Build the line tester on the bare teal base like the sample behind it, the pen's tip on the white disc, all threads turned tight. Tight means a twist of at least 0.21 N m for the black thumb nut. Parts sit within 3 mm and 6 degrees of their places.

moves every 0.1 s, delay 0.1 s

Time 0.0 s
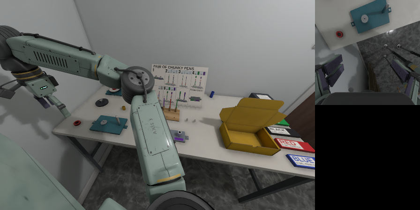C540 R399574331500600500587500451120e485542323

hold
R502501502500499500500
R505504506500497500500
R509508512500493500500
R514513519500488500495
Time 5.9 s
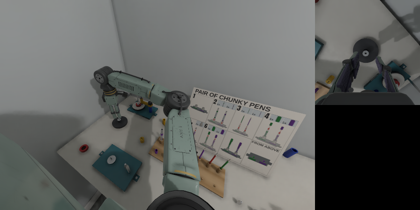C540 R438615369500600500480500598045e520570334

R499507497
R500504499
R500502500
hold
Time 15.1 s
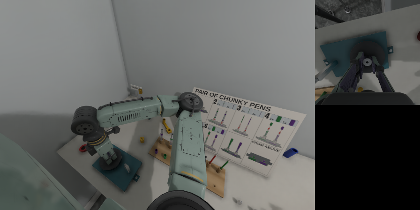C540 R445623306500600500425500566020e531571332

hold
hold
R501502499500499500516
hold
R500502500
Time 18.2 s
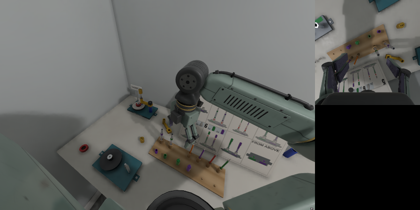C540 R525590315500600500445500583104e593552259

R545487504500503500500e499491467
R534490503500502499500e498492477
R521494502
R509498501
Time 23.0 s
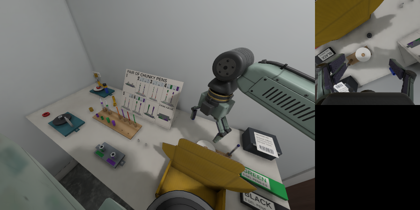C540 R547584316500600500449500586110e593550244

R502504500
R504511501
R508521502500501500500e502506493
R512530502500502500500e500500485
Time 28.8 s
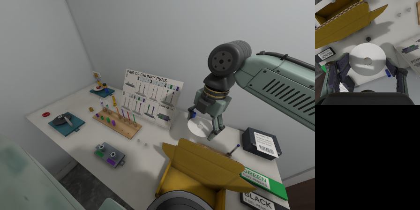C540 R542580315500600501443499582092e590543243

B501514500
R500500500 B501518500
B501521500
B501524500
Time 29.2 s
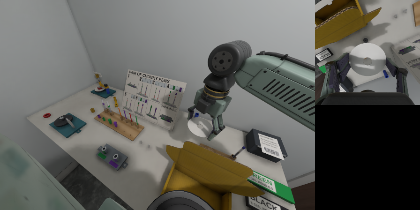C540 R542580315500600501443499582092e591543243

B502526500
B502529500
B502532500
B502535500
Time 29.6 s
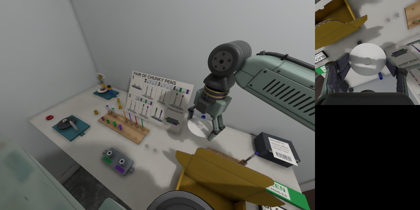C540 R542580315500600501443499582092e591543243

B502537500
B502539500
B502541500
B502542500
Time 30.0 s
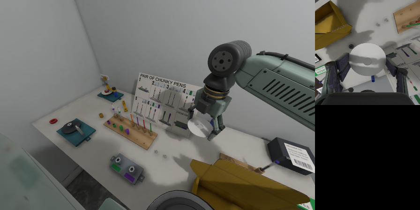C540 R542580315500600501443499582092e591543243

B502544500
B503545500
B503545500
B503546500
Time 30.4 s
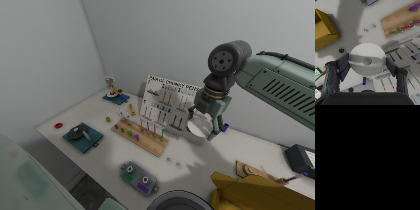C540 R542580315500600501443500582092e591543243

B502547500
B502547500
B502546500
B503546500
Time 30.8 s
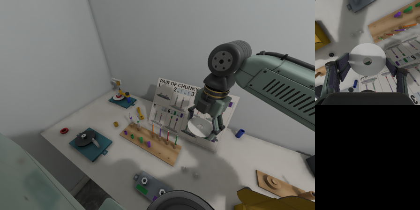C540 R542580315500600500443500582092e591543243

B503545500
B503543500
B502542500
B502541500
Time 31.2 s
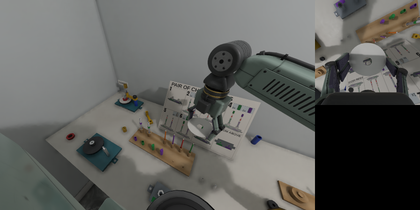C540 R542580315500600501443500582092e591543243

B502539500
B502538500
B502536500
B502532500
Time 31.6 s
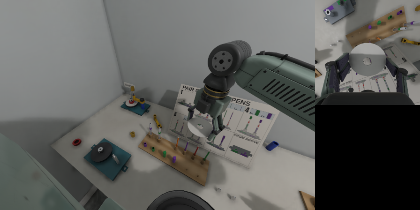C540 R542580315500600501443499582092e591543243

B502529500
B502526500
B501523500
B501521500
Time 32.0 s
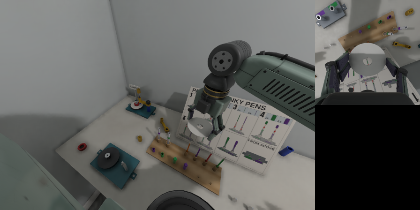C540 R542580315500600500443500582092e591543243

B501518500
B501514500
B500510500
B500507500
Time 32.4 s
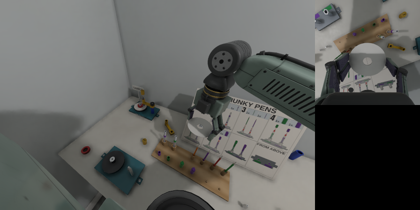C540 R542580315500600500443500582092e591543243

hold
hold
hold
hold
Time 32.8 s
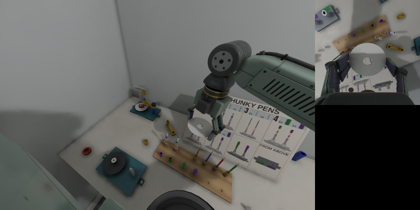C540 R542580315500600500443500582092e591543243

hold
R495502500
R488505499
R476509497499498500500
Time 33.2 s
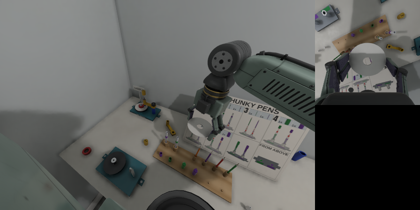C540 R541580315500600501443499582092e591543243

R466513497499496500500e496492516
R458516497500495500500e495492523
R453517496500494500500e498502537
R451517496500493500500e497506546
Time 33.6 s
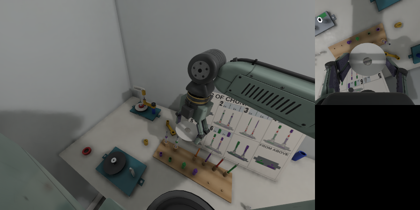C540 R528585314500600500439500580092e589541250

R450517497500492501500e493510554
R449517497500492501500e487507556
R448516498500492501500e482510561
R449516498500492500500e476507560
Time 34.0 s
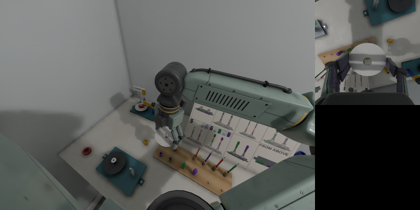C540 R507593312500600500431500573092e586543271

R449516497500491501500e470511561
R449517495500491501500e466506554
R451519494500493501500e462509551
R451521492501493501500e457512550
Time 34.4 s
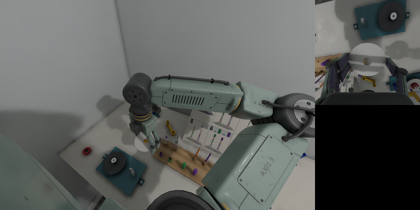C540 R486599311501600500423501564092e574546296

R453521490500494501500
R455523488500496501500e454510538
R457525488500498501500e453516536
R462525488e457513528
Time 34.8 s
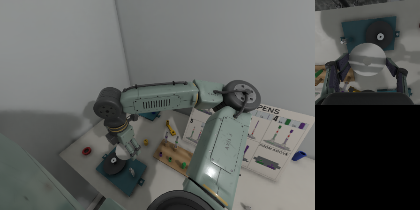C540 R465609307501600500418501557092e555550316

R467524489
R478519492
R489513496
R496508499
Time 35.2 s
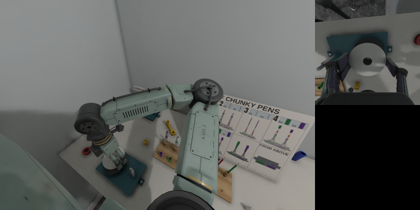C540 R452618303500600500417501556092e539553325

R499504500
hold
R501501500
hold
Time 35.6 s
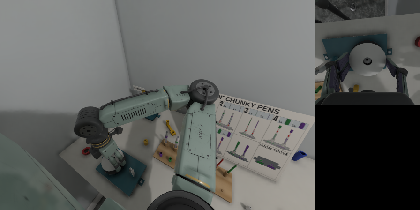C540 R451621302500600500417500556092e538554326

hold
hold
R500502500
R500505500
R501507500
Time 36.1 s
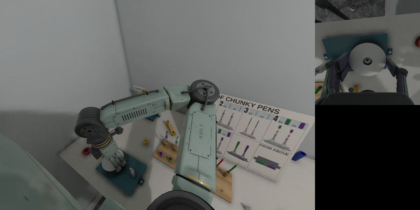C540 R451621302500600500417500556092e538555326

R501507500
R500507500
R500508500
R500508500
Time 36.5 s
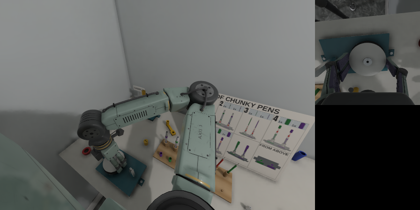C540 R451624302500600500417500556092e538556326

R500507500
R500504500
hold
hold
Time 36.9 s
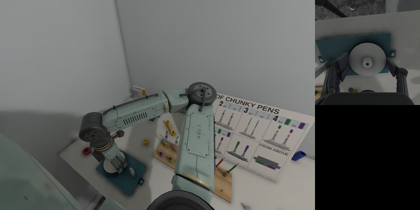C540 R451626302500600500417500556092e538557327

R500502500500499500513
hold
hold
hold
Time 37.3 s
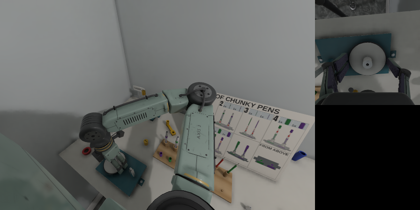C540 R451627302500600500417500556103e538557327

hold
hold
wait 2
R500494500
R500487500501502500500e500490497
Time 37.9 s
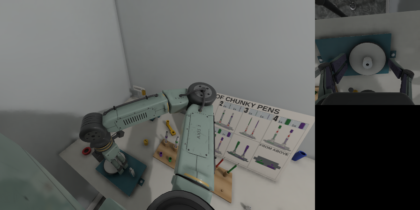C540 R451627302500600500417500556105e538558327

R499477500501508500500e500483495
R498469501500515500500e500480493
R494463502500525500500e496485496
R490464504500533500497e491490499
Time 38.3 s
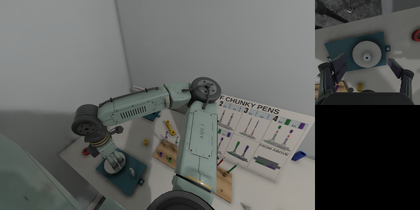C540 R450616303500600501427500568105e538552325

R486467506500538500500e485498504
R482472507500539500490e482493503
R478478508500539500500e477496505
R477484509500538500489e477495504
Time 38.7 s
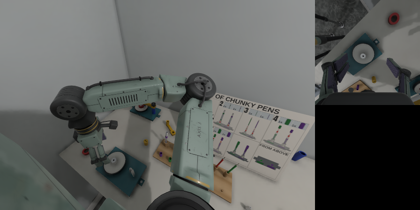C540 R444603305500600501472499596096e533549326

R475489510500539500500e476496504
R474492510500540500487e475498504
R473496509500540500500e476496503
R473499510500539501484e475502504
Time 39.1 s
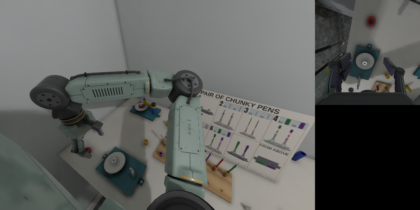C540 R433598309501600500528500596082e523547327

R475503509501538501500e477502503
R475507508500539501484e477502502
R476511508500538500500e477509504
R476516508500539500500e478510504
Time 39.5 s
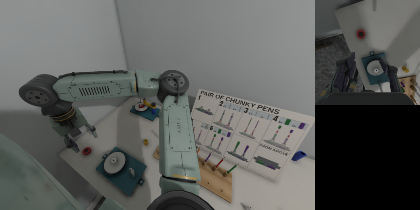C540 R423600313500600500575500566062e512547329

R478521507501539501500
R479523507501540501500
R480527507501539501500
R482531507500537500500e484504500
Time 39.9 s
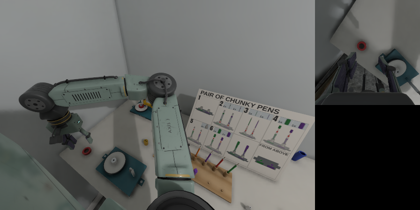C540 R414609316501600500599499515060e503550330

R487532505500532501500
R491530503500525501500
R496524502500515501500
R498516501500506500500
